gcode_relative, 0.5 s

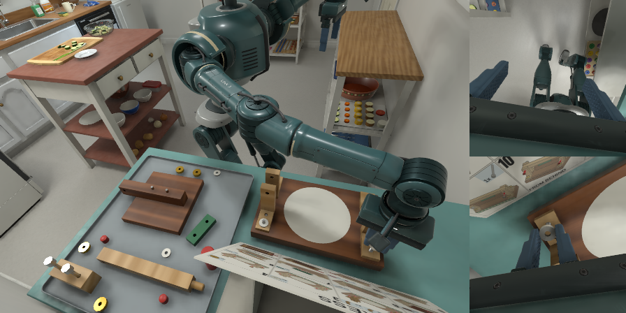R 632 -385 91, 1 0 -100, -100 1 -1, 23. L 313 163 287, 0 0 -100, 0 -100 0, 110. Base. Camera 544 -719 613, -45 55 -70, 83 55 -10

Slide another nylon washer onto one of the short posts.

T1 G91 G1 X-0.8 Y0.7 Z-5.3 A-0.3 B-0.5 C0.0 S0.2
